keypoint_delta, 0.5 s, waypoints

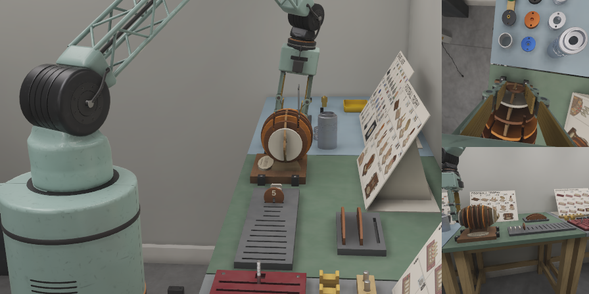R 204 582 2158, -15 99 1, 98 15 -14, 53. Base. Camera 700, -1 29 96, 100 3 0

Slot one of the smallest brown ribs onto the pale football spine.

R500500500487497502513502498 B500500500
